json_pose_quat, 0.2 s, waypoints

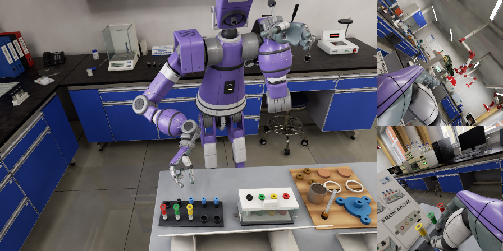R 451 -309 963, 80 17 -57, 21 -98 0, 14, tips 15 26 125, 15 67 126, 6 43 74, -10 40 66. L 456 3 1467, 68 -73 7, -73 -68 -4, 96, tips 15 12 123, 21 -106 124, 4 -106 125, -13 -107 122. Base. Camera 1079 -380 1670, -81 13 -58, 20 98 -7
{"right": {"position": [0.451, -0.309, 0.963], "rotation": [0.049, -0.882, -0.094, -0.460], "gripper": 0.014, "thumb": [0.015, 0.026, 0.125], "index": [0.015, 0.067, 0.126], "middle": [0.006, 0.043, 0.074], "ring": [-0.010, 0.040, 0.066]}, "left": {"position": [0.456, 0.003, 1.467], "rotation": [0.282, 0.618, -0.285, 0.676], "gripper": 0.096, "thumb": [0.015, 0.012, 0.123], "index": [0.021, -0.106, 0.124], "middle": [0.004, -0.106, 0.125], "ring": [-0.013, -0.107, 0.122]}, "base": [0.000, 0.000, 0.000]}

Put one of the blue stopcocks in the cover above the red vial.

{"right": {"position": [0.450, -0.308, 0.953], "thumb": [0.014, 0.026, 0.125]}, "left": {"position": [0.456, 0.004, 1.468]}}
